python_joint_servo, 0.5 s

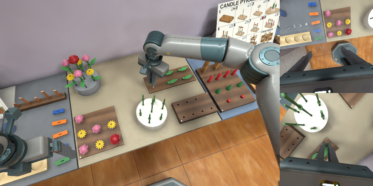R joints 101 17 -105 75 -77 81 -70, 706 -79 104, 1 0 -100, 82 57 1, 13. L joints -19 129 27 124 123 -73 45, 442 354 244, 0 0 -100, 0 -100 0, 128. Torso joints 596. Base. Camera 298 90 793, 47 -12 -88, -29 -96 -2
right.servo_j([1.770, 0.301, -1.834, 1.305, -1.343, 1.419, -1.219])
right.gripper.move(0.013)
left.servo_j([-0.326, 2.243, 0.473, 2.171, 2.140, -1.274, 0.786])
left.gripper.move(0.128)
torso.move(0.596)
base.move(0.000, 0.000, 0.000)

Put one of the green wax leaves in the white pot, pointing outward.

right.servo_j([1.818, 0.276, -1.709, 1.404, -1.330, 1.542, -2.073])
right.gripper.move(0.009)
